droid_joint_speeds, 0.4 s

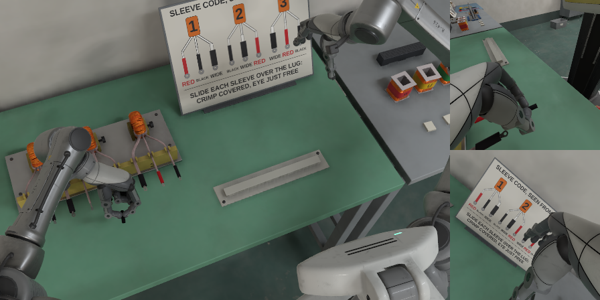R joints 67 76 -29 102 -104 93 -143, 599 -313 306, 0 0 -100, 100 0 0, 104, tips 9 -10 133, 25 112 135, 7 113 135, -11 113 131. L joints 64 55 -55 89 126 -95 -46, 546 219 66, -45 13 -88, 25 97 1, 0, tips 18 -43 123, 19 -59 124, 7 -48 68, -11 -46 60. Torso joints 639. Base. Camera 8 316 1211, 44 -30 -85, -49 -87 6

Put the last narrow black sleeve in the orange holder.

[0.00, 0.00, 0.00, 0.00, 0.00, 0.00, 0.00, 0.00, 0.000, 0.000, 0.000, 0.000, 0.000, 0.000, 0.000, 0.000, 0.000, 0.000, 0.000, 0.000, 0.01, 0.06, -0.01, -0.31, 0.02, -0.26, -0.29, 1.00, 0.000, 0.000, 0.000, 0.000, 0.000, 0.000, 0.000, 0.000, 0.000, 0.000, 0.000, 0.000, 0.002, 0.000, 0.000, 0.000]
